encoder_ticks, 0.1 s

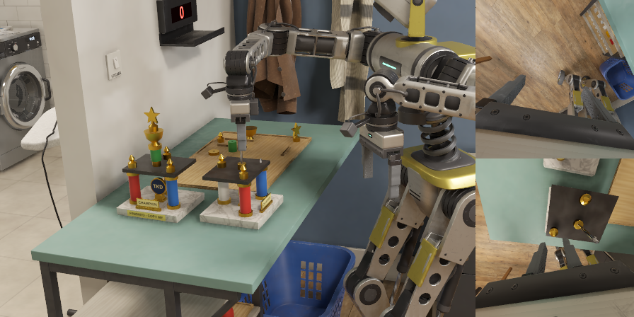R joints 99 14 -97 74 -80 88 76, 504 -35 222, 0 0 -100, -29 -96 0, 32. L joints 121 88 -111 128 97 -97 40, 308 351 229, 0 0 -100, 0 -100 0, 110. Torso joints 416. Base. Camera 937 1616 793, -23 -91 -34, -96 26 -5
3178,2204,950,2888,1136,3053,2913,32,3426,3054,786,3507,3153,939,2504,110,416,0,0,2048

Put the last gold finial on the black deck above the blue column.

3224,2258,970,2929,1157,3094,2914,32,3427,3054,786,3507,3153,939,2505,110,416,0,0,2048
